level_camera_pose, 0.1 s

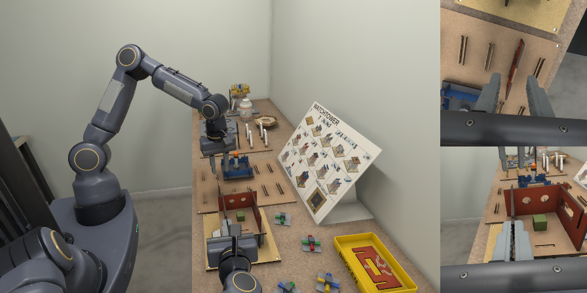R -15 506 476, -9 20 97, 100 -1 9, 3. L -33 483 710, 0 100 0, -96 0 -29, 33. Base. Camera 627, -3 49 87, 100 7 0
R496626369491520597600499509003 L492621428500600500404500471033 B500500500

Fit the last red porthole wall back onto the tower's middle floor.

R496627369491521597600499509000 L490627432500600499401500488033
